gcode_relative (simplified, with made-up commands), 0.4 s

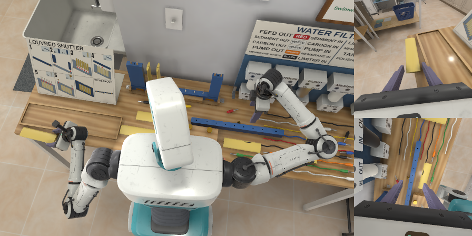R 360 -330 987, 0 0 -100, -100 4 0, 70. L 249 597 797, 13 73 -67, 98 -17 -1, 62. Base. Camera -210 -33 2106, 42 2 -91, 7 -100 0

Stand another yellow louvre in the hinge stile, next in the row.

T2 G91 G1 X0.0 Y0.2 Z-0.7 A0.0 B0.0 C0.0 S38.3
